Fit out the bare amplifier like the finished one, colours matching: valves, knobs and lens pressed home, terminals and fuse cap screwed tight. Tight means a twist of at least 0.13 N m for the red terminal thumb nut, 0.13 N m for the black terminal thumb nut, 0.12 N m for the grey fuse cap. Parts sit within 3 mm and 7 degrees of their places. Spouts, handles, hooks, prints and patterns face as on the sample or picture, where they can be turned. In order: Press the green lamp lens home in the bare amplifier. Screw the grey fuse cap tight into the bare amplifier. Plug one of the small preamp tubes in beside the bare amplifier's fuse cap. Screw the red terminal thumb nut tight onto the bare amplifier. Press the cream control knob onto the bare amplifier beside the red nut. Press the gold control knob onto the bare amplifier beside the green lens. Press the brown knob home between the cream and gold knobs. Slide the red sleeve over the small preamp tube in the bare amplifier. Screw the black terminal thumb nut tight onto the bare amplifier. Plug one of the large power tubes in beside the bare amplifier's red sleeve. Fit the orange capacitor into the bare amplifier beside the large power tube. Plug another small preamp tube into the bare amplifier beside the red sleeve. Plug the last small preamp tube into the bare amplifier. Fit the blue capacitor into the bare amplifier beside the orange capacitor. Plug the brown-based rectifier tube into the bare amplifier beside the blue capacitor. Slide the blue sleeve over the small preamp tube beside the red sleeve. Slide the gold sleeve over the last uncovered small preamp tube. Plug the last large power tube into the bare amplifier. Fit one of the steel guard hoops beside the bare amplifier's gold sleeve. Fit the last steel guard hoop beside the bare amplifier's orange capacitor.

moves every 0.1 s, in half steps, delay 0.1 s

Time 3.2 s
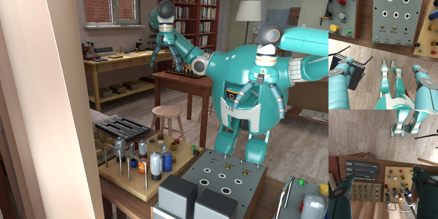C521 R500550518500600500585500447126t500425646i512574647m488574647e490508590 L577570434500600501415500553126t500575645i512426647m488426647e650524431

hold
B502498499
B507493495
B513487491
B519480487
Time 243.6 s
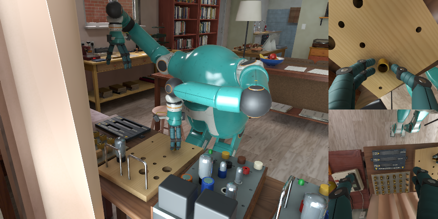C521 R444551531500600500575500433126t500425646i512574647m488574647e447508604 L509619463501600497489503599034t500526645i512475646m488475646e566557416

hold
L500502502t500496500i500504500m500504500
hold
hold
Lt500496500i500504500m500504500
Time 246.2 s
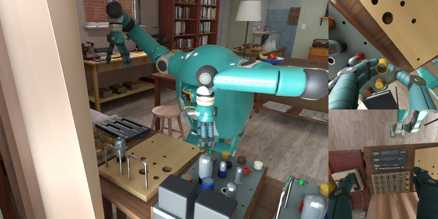C521 R444551531500600500575500433126t500425646i512574647m488574647e447508604 L534601429501600497486503599017t500517645i512483646m488484646e607542415

L555472423500498500500
L557470422500496500500
L557472422
L550486430498498498500
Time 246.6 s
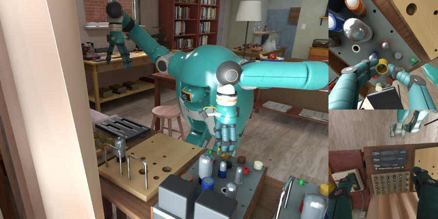C521 R444551531500600500575500433126t500425646i512574647m488574647e447508604 L547594410501600497483503598017t500517645i512483646m488484646e622537421

L543500442498498498500
L525514464
L509520486
L502514498
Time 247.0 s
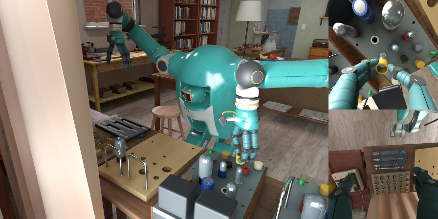C521 R444551531500600500575500433126t500425646i512574647m488574647e447508604 L555594399501600496482504598017t500517645i512483646m488484646e626537423

L500504500
hold
hold
L498508500500500502500
L498516502
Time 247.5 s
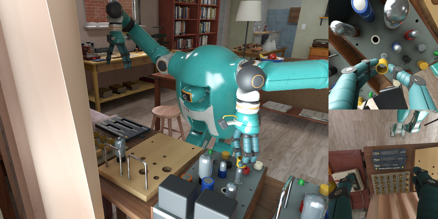C521 R444551531500600500575500433126t500425646i512574647m488574647e447508604 L555596399502600496482504598017t500517645i512483646m488484646e626537423

L500522502
L500524500
L500526500
L500528500
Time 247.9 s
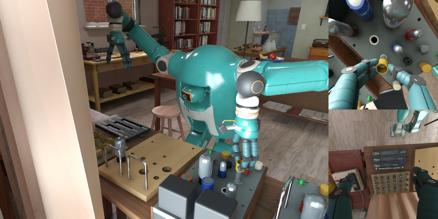C521 R444551531500600500575500433126t500425646i512574647m488574647e447508604 L555601399501600496482504598017t500517645i512483646m488484646e626538423

L500528500
L500528500
L500526500
L500524500
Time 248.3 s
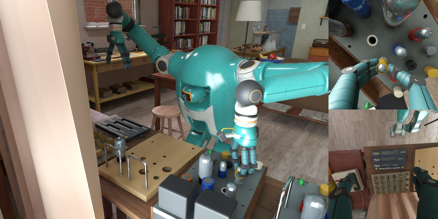C521 R444551531500600500575500433126t500425646i512574647m488574647e447508604 L555607399501600496482504598017t500517645i512483646m488484646e626540422

L500518500
L500512500
hold
hold
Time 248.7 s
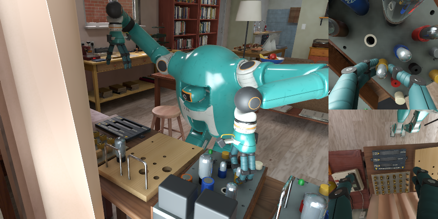C521 R444551531500600500575500433126t500425646i512574647m488574647e447508604 L555611399501600496482504598017t500517645i512483646m488484646e626541422

hold
L500500500t500492497i500507498m500506498
L500502500t500499500i500501500m500501500
Lt500502500i500498500m500499500
Lt500502500i500497500m500497500
Lt500503500i500496500m500496500
L500500500t500508500i500492500m500491500
L498488500t500513500i500487500m500486500
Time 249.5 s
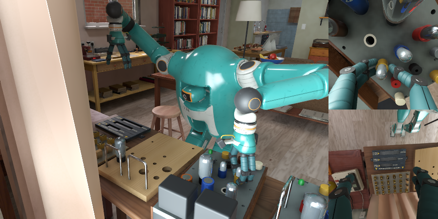C521 R444551531500600500575500433126t500425646i512574647m488574647e447508604 L555611399501600496482504598024t500520645i512479647m488480647e626541422

L497472503i500490500m500489500
L491450504500498502500i500494500e498484502
L483432508e487480499
L461422517500498500500
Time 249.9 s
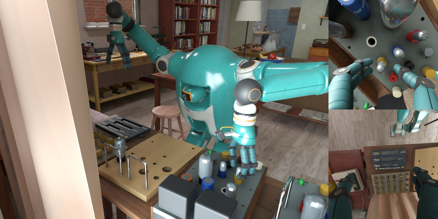C521 R444551531500600500575500433126t500425646i512574647m488574647e447508604 L553603400500600496481504598047t500532645i512468647m488468647e626539422

L438424528
L420438536500498500500
L410456540
L405472543500498500500
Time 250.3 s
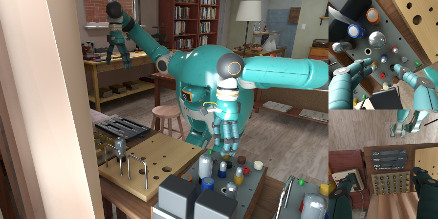C521 R444551531500600500575500433126t500425646i512574647m488574647e447508604 L539588406500600496480504598047t500533645i512468647m488468647e616538418

L401482542500496500500e398500483
L399492542
L399498544500498500500
L399504544500498500500
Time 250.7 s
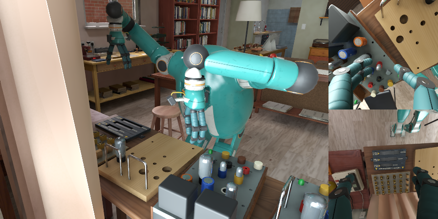C521 R444551531500600500575500433126t500425646i512574647m488574647e447508604 L515585417501600496478504597047t500533645i512468647m488468647e588539414

L399506544500496500500
L399508544
L399508544
L399508544500498502500
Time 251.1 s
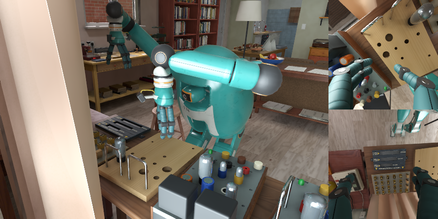C521 R444551531500600500575500433126t500425646i512574647m488574647e447508604 L495586426502600496476504597047t500533645i512468647m488468647e570540416

L401510544500496502500
L401510544
L401514544498498500500
L407530543
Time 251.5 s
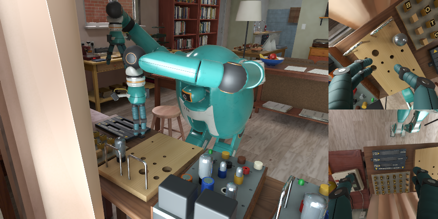C521 R444551531500600500575500433126t500425646i512574647m488574647e447508604 L471589437502600496474504596047t500533645i512468647m488468647e543542428

L418550536500498500500
L447566522500498502500
L479572507
L496558501
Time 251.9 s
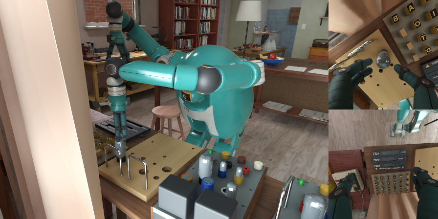C521 R444551531500600500575500433126t500425646i512574647m488574647e447508604 L459602442502600496473504596047t500533645i512468647m488468647e532548437

L500536500
L500516500
hold
hold
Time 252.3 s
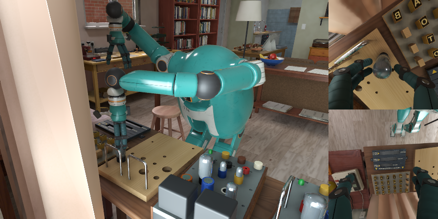C521 R444551531500600500575500433126t500425646i512574647m488574647e447508604 L459607442501600496473504596047t500533645i512468647m488468647e532551436

Lt500496500i500505500m500504500
Lt500495500m500505500
Li500505500m500505500
Lt500495500i500506500m500505500
Lt500495500i500505500m500505500
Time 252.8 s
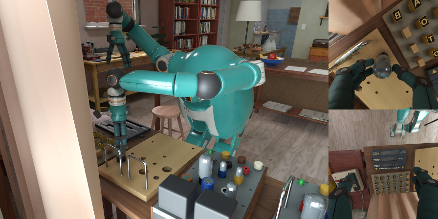C521 R444551531500600500575500433126t500425646i512574647m488574647e447508604 L459607442501600496473504596039t500528645i512473647m488472647e532551436

Li500506500m500505500
Lt500499500i500502500m500505500
Lm500501500
Lt500486496i500511497m500509497
L500502500t500473489i500520492m500518493
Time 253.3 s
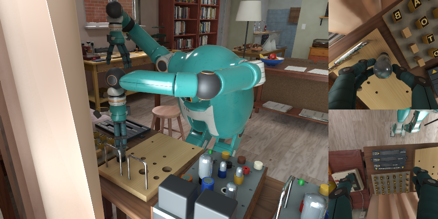C521 R444551531500600500575500433126t500425646i512574647m488574647e447508604 L459607442501600496473504596033t500526646i512476647m488477647e532551436

L500500500t500465482i500527488m500526489
L500490500t500467483
L504476499i500528489m500526490
L522462487500506500500
